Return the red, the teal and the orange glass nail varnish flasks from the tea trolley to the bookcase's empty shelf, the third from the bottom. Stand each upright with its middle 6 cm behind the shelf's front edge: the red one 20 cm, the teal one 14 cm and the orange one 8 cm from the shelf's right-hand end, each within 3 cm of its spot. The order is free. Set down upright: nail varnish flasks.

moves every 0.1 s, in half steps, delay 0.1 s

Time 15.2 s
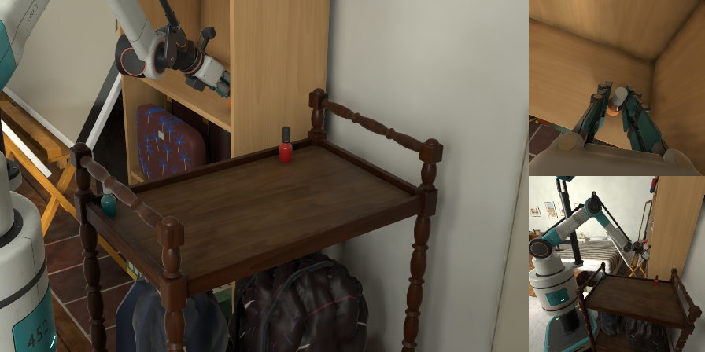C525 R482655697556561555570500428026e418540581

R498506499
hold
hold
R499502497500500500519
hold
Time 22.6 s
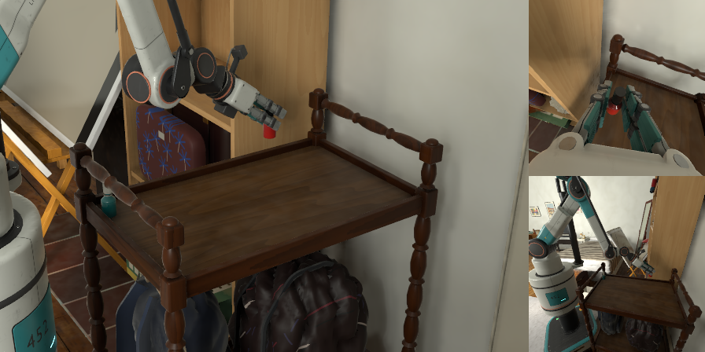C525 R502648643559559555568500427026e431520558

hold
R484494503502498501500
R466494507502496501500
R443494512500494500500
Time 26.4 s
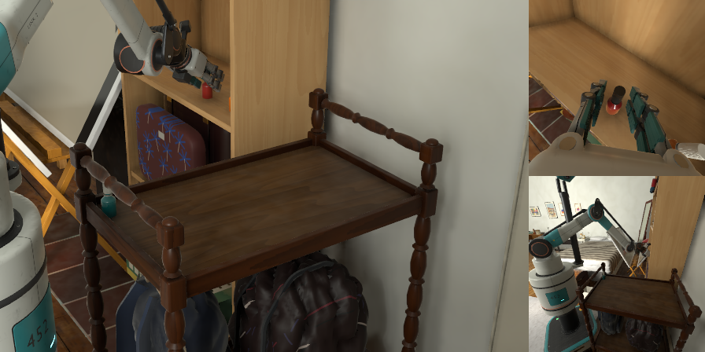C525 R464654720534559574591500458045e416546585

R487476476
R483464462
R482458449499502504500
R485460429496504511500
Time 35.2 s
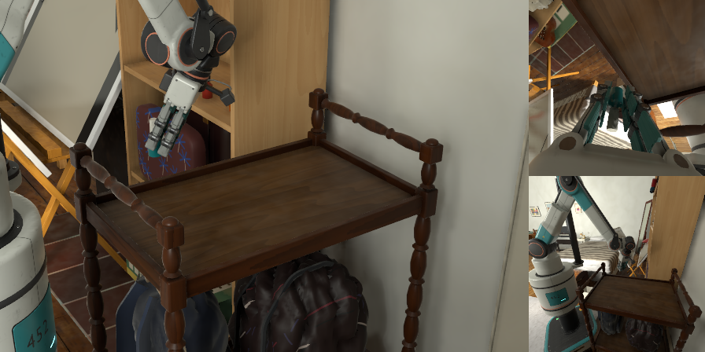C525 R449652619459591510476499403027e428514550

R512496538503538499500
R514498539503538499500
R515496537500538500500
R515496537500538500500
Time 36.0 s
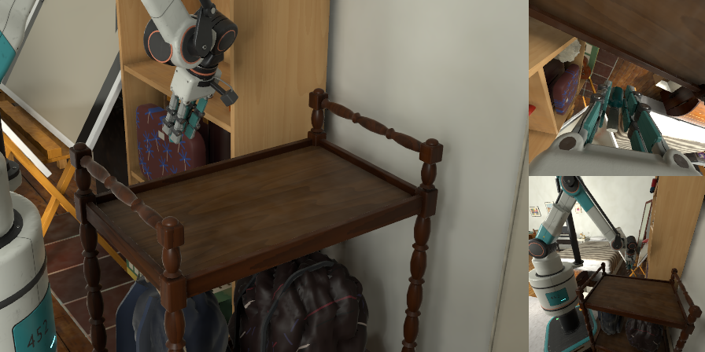C525 R457652637471591531426499433027e428515552

R514496539500538500500
R513496541500538500500
R514496539501538498500
R512496538501538498500
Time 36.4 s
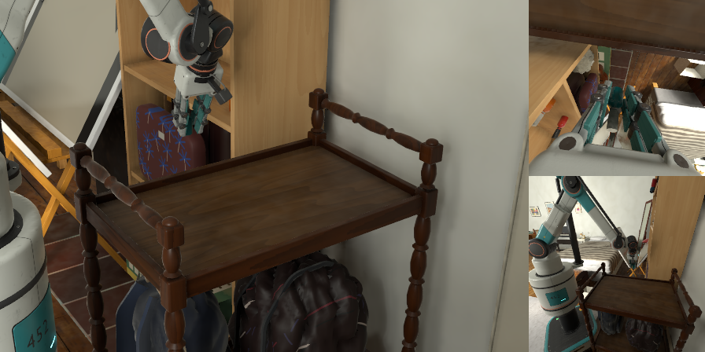C525 R460652645482591538409499458027e426515554

R507496541500538500500
R504498542502538501500
R504498544503538499500
R501496545501538498500
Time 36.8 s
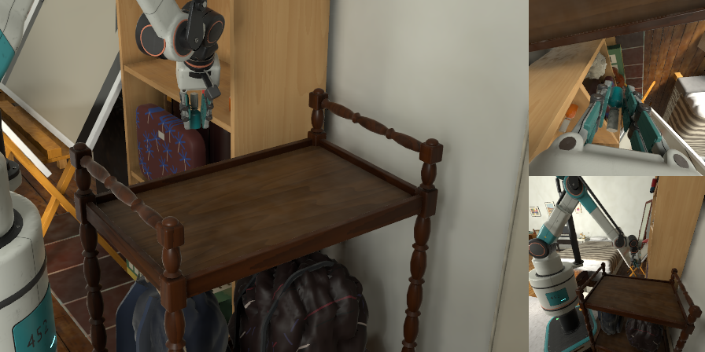C525 R463652655493591542401499486027e424517558

R498496548500538500500
R494496549500538500500
R492496548501538498500
R490496552501538498500
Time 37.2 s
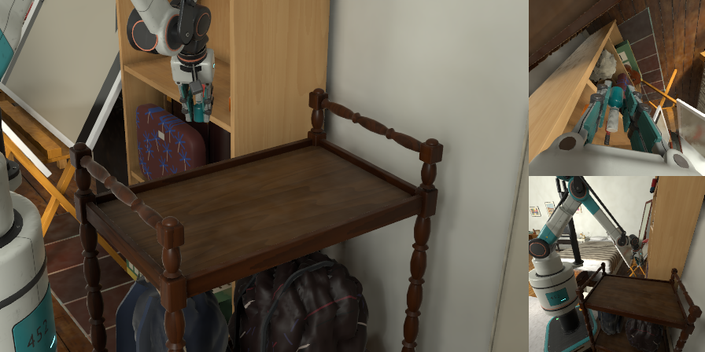C525 R462652666506591541401499515027e420520563

R488496553500538500500
R487496555501538498500
R487496555503538499500
R486496559503538499500
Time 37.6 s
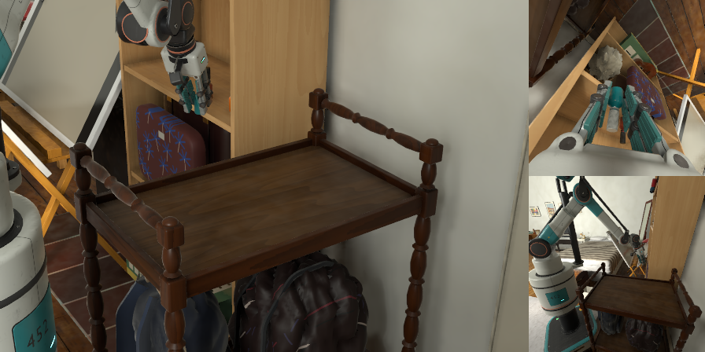C525 R460652678518591538410500543027e416524570

R489498562500538500500
R497498563500534500500
R508498562501528498500
R524500559503518499500
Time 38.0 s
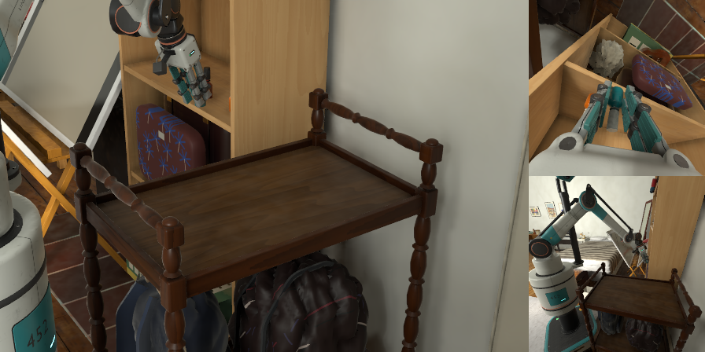C525 R460652692528591531425500566027e413534578

R538504556502508501500
R540512544502504501500
R529518531
R517518517
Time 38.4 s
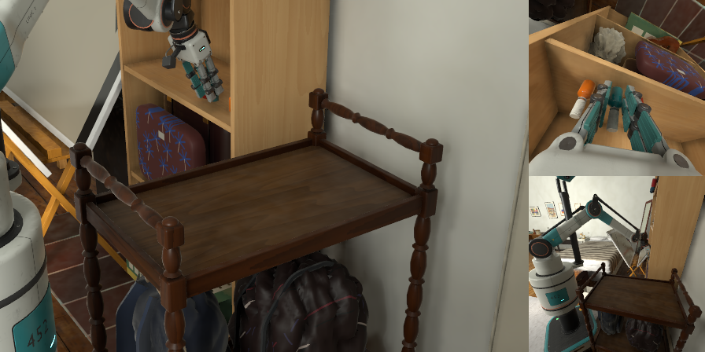C525 R467655704529591529430500571027e417545584

R507514505
R501506498
hold
hold
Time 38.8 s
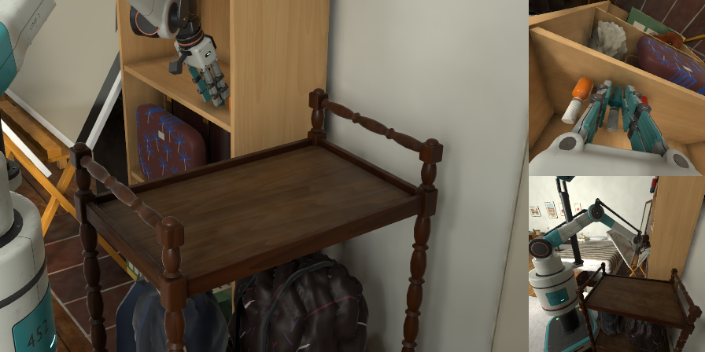C525 R469657705530590530430500571027e417546585

R498502499
R498504499
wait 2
R498504499497498501516
hold
R499504497500500500500
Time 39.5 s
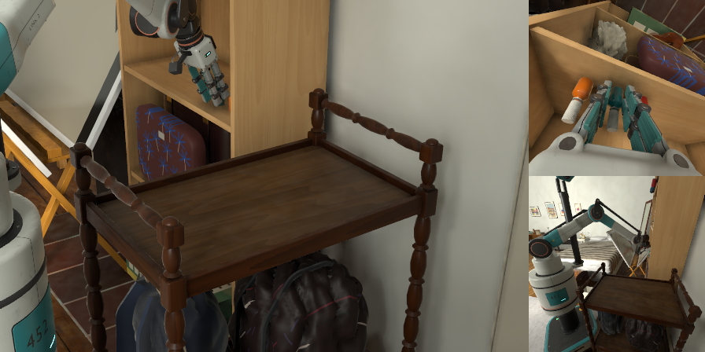C525 R469657705530591530429500571027e417547585

hold
hold
R500504500
hold
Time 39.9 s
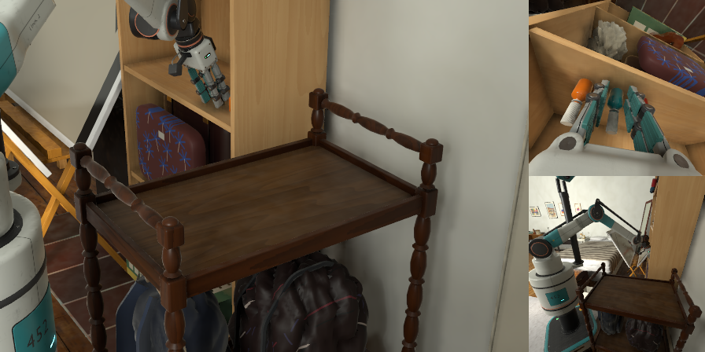C525 R469658705530590530429500571043e417547586

hold
hold
hold
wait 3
R497494497
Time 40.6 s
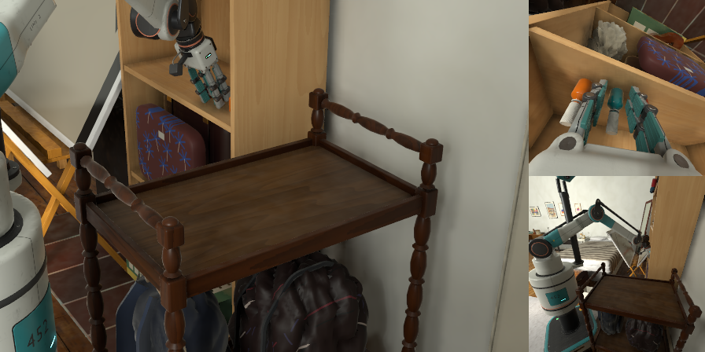C525 R469658705530591530429500571043e417547585

hold
hold
hold
R489492490
R478488478
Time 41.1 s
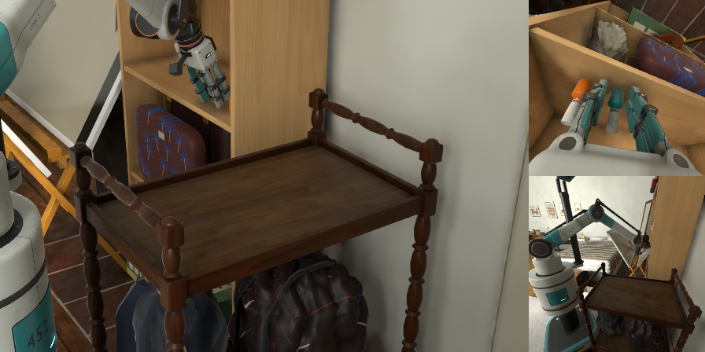C525 R469658705530591530429500571043e417546585

R466480463
R458476449
R452472432
R454470418499500502540
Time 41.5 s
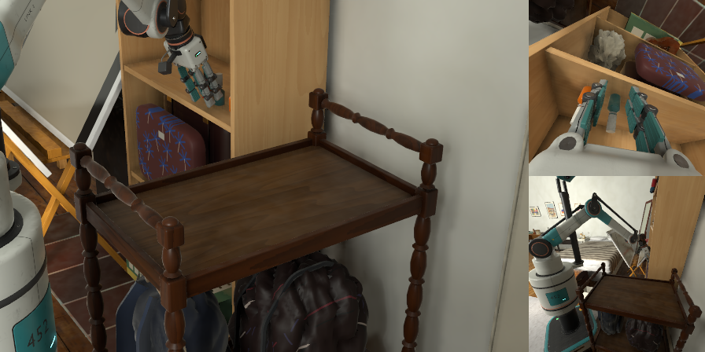C525 R461654696530590530429500571043e413534579

R464472415499500502540
R474476423498500499540
R482482441498500499540
R490488461497500501540
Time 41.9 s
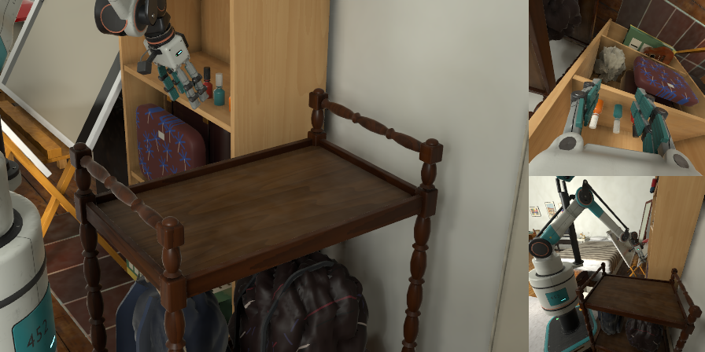C525 R454649679530590530429500571083e409522569

R496494480497500501536
hold
hold
hold
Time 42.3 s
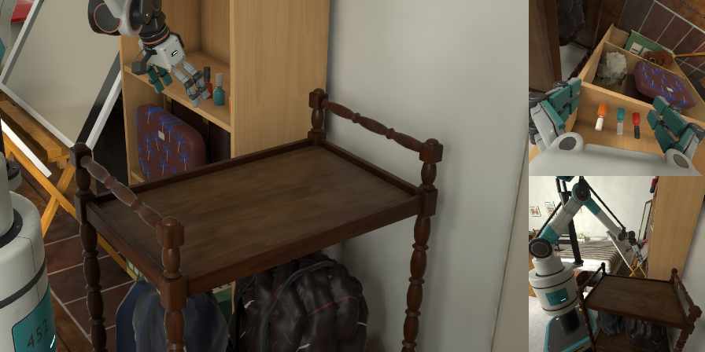C525 R453648675530591530429500571120e409520568

hold
hold
hold
hold
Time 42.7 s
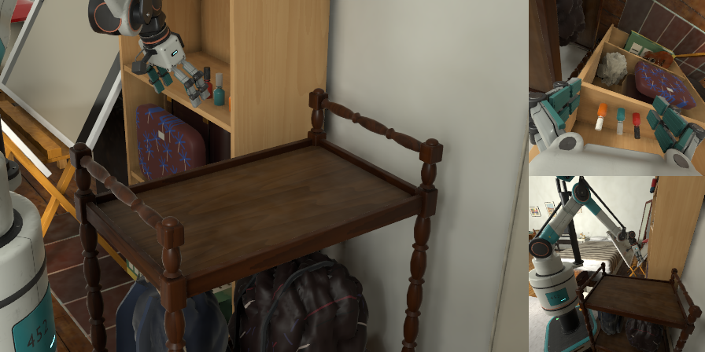C525 R453648675530591529429500571120e409520568

hold
hold
hold
hold
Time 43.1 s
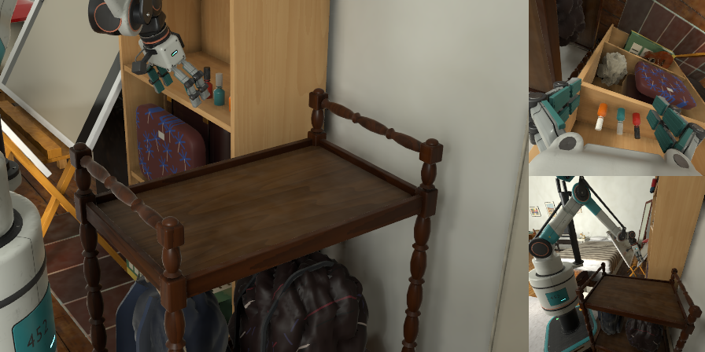C525 R453648675530591529429500571120e409520568

done
